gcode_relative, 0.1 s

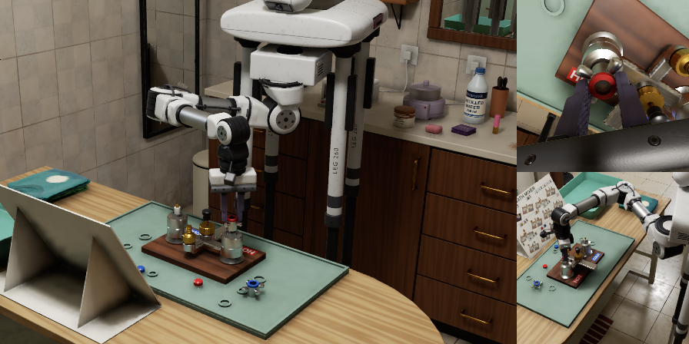R 697 35 152, 0 0 -100, 51 -86 0, 27. Base. Camera 2271 661 935, -88 -31 -36, -35 94 3

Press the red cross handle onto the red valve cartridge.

G91 G1 X-0.8 Y-0.4 Z-3.3 A0.0 B0.0 C0.0 S14.6
